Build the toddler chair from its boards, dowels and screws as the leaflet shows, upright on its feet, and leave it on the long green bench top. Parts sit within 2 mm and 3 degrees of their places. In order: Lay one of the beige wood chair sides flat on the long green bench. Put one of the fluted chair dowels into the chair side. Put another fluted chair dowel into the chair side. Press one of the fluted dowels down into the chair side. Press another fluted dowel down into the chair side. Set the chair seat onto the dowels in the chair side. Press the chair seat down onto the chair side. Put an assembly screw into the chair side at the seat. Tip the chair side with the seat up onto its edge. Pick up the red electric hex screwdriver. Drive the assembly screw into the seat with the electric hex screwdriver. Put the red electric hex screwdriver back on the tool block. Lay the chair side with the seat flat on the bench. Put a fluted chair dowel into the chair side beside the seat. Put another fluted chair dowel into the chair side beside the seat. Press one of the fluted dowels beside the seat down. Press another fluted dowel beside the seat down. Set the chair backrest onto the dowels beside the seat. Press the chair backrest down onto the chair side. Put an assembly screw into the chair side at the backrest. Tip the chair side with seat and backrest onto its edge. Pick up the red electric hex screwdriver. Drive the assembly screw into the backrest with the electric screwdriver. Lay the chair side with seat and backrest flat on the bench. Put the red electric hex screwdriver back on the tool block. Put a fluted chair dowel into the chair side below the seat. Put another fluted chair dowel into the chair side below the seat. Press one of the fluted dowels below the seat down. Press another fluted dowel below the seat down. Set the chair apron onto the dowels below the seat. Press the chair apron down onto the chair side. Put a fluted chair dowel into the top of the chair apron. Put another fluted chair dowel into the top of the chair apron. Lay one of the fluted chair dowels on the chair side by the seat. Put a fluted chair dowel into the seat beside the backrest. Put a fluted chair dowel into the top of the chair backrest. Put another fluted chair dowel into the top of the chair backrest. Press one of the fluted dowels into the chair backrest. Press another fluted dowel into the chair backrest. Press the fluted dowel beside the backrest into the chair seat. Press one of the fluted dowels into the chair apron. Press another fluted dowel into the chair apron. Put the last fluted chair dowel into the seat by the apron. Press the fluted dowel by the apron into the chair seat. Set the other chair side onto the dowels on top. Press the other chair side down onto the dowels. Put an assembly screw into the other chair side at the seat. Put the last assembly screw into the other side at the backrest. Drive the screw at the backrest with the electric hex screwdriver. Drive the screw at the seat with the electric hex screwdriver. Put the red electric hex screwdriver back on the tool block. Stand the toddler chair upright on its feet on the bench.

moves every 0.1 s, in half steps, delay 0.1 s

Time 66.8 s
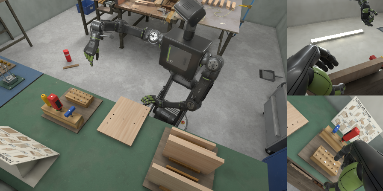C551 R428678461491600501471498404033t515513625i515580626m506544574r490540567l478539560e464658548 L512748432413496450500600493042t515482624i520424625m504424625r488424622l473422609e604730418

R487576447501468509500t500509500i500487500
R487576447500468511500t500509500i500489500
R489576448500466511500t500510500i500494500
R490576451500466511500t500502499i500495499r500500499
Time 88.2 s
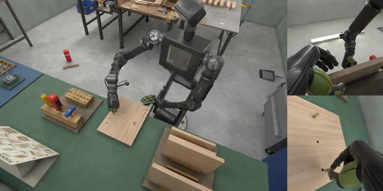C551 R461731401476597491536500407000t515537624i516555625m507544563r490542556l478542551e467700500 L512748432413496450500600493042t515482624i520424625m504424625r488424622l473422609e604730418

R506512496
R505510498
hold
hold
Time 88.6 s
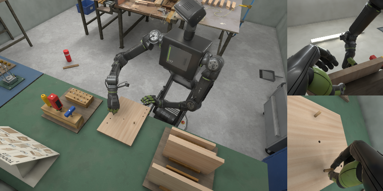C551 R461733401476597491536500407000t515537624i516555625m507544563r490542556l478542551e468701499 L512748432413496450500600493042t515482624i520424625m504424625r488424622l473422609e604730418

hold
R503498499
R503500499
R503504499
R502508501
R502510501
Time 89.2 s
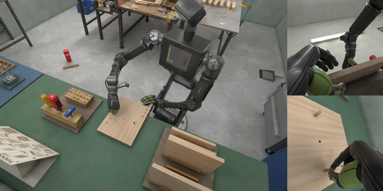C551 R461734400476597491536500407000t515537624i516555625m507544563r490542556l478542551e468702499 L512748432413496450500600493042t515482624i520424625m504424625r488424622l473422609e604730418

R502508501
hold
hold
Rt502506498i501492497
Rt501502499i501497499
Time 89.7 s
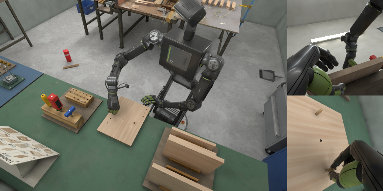C551 R461735400476596490536500407000t514538624i516556626m507544563r490542556l478542551e468702499 L512748432413496450500600493042t515482624i520424625m504424625r488424622l473422609e604730418

R506502502t500499500i500501500
Rt500497500i500503500
Rt500495500i499504500
Rt500496500
Rt500499500i499504500m500500502r500499501l500499501
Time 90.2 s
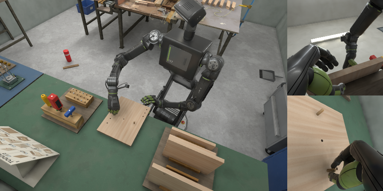C551 R461736401476597491536500407002t514534623i516559626m507544563r490542556l478542551e468702499 L512748432413496450500600493042t515482624i520424625m504424625r488424622l473422609e604730418

Rt501500501m500499505r500499504l500500503
R503494499t501499501m500499504l500499504
R503480499m500498505r500499507l501498506
R502462501m500498504r500499505l501498504
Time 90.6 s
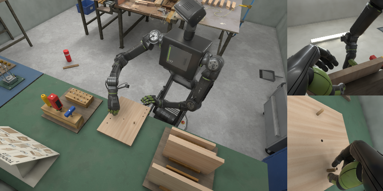C551 R461736401476597491536500407006t515532624i515563626m507543567r490541560l478541554e468702499 L512748432413496450500600493042t515482624i520424625m504424625r488424622l473422609e604730418

R504448501r500499504l500500502
R506446502m499500502r500500502l500500501
R506464502
R504486501m500501501r500500501
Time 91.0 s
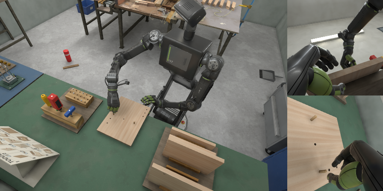C551 R462727401476597491536500407005t515532624i515563626m507541571r490540565l478540558e466699498 L512748432413496450500600493042t515482624i520424625m504424625r488424622l473422609e604730418

Rm500501501l501500501
Rm500501501
Rm500501501
Rt515506500i500507501m500499505r500500501
Rt539522491i500538498m498512534r500500517l500499506
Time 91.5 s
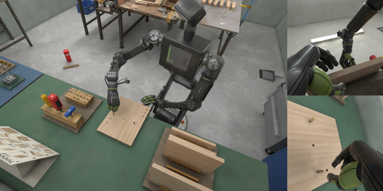C551 R462725401476597491536500407006t515532624i515563626m506543573r490540566l479540559e466699498 L512748432413496450500600493042t515482624i520424625m504424625r488424622l473422609e604730418

Rt548540476i503563485m496556552r496527548l497506528
Rt533551462i508563475m495600527r493579545l487540544
Rt502552457i509538478m500595491r493597513l477573524
Rt491534470i508515488r497573482l483571498
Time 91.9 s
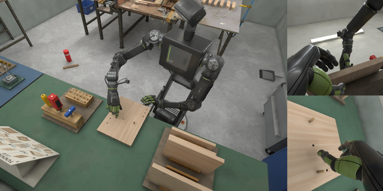C551 R462725401476597491536500407027t567570602i518624614m502599627r486570617l475548592e466699498 L512748432413496450500600493042t515482624i520424625m504424625r488424622l473422609e604730418

Rt492514487i504506494m503511492r500522488l496542482
Rt497500501i499493507m501492507r500503498l501510493
Rt498486511i492463524m499451521r501480512l502497502
Rt489472514i491430526m500410500r504431510l507461515
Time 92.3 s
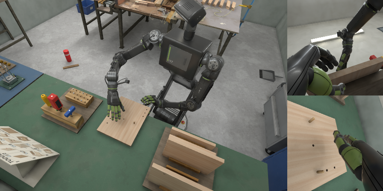C551 R462725401476597491536500407026t559601575i525639602m504646609r483637605l459618590e466699498 L512748432413496450500600493042t515482624i520424625m504424625r488424622l473422609e604730418

R502498501t477460508i495423513m502413466r506408475l515428495
Rt468459496i499450501m503449453r506432450l515432467
Rt476470493i501478497r502475455l504464458
Rt488485495i500496499r501497481
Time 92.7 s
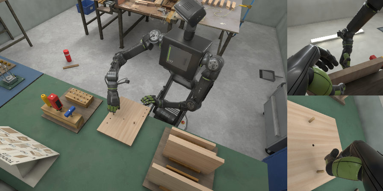C551 R462725401476597491536500407000t536562587i516557627m506546588r489543586l472546587e466699498 L512748432413496450500600493042t515482624i520424625m504424625r488424622l473422609e604730418

Rt494494498i501497499m500499494r500500494l504500494
R502496501499502497500t497497498m500500496l501500497
R499496502493508486500i501496499r500500499l501500498
R497496503486512477500i500496499
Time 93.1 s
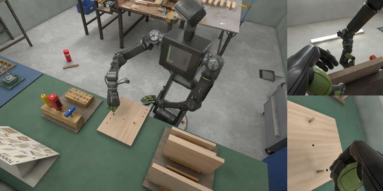C551 R462725401476597491535500406000t522545582i517551625m506543575r490540566l478538562e466699498 L512748432413496450500600493042t515482624i520424625m504424625r488424622l473422609e604730418

R495498507483514472500i500498499
R495498507482516469500
R494498504482516469500
R494502504483514472500i500502501
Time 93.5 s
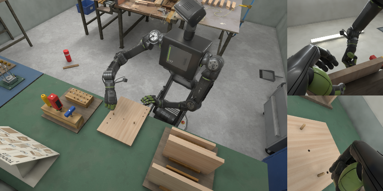C551 R461725401495598481523482404000t521544580i518546624m506543575r490540566l478539560e468702504 L512748432413496450500600493042t515482624i520424625m504424625r488424622l473422609e604730418

R497514503484514474500i500502501
R499526504487512480500
R501518503492506488500
hold
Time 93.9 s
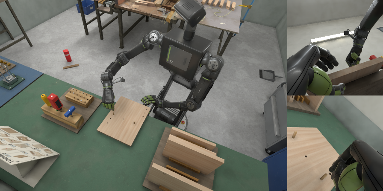C551 R461728401511595469509468406000t521544580i518547624m506543575r490540566l478539560e471706509 L512748432413496450500600493042t515482624i520424625m504424625r488424622l473422609e604730418

R503498499
hold
hold
hold
R503514499
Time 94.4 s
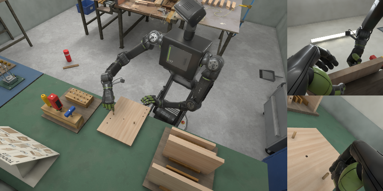C551 R461729401512594468508467406000t521544580i518547624m506543575r490540566l478539560e472707509 L512748432413496450500600493042t515482624i520424625m504424625r488424622l473422609e604730418

R503532499
R503536499
R504528500
R503534503i499501500
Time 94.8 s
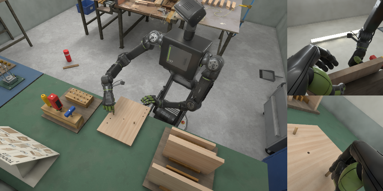C551 R461734401512594467508466406000t521544580i518547624m506543575r490540566l478539560e473709509 L512748432413496450500600493042t515482624i520424625m504424625r488424622l473422609e604730418

R503540503
R503536503
hold
Ri499503501
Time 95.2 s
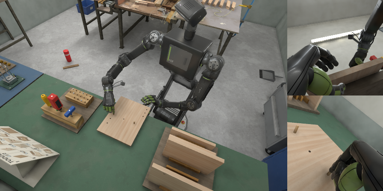C551 R461735401512593466508465407000t521544580i517546624m506543575r490540566l478539560e474710509 L513748432413496450499600492042t515482624i520424625m504424625r488424622l473422609e604730418

Ri499502501
R501526503i499503501
R502494501i499503501
R510460497e483480500
R538448481
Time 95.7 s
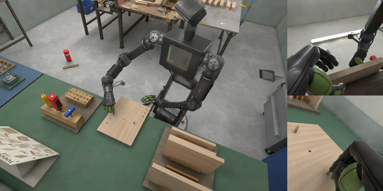C551 R461735401512594467508466406000t521544580i517549625m506543575r490540566l478539560e473709509 L512748432413496450500600493042t515482624i520424625m504424625r488424622l473422609e604730418

R573458469i500499500
R596474461
R600482456i500498500
R598486455
